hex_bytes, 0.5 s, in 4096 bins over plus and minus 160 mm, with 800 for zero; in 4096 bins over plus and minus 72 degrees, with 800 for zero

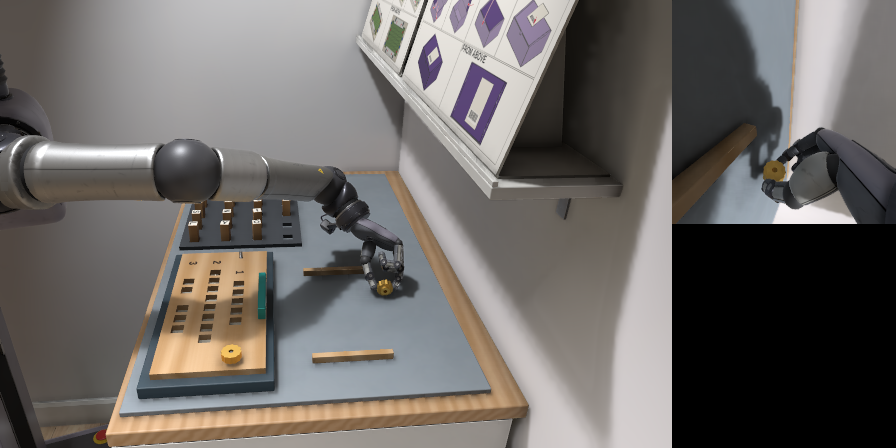R 99 520 768, 4 72 -70, 100 0 6, 13, tips 13 21 104, 13 56 105, 6 37 60, -8 34 53. Base. Camera 552, 1 47 88, 100 -3 0

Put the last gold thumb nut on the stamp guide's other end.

7CD7F97FB7F9AC3802FFF80080E7F38008008008018017D78008007EC800800800
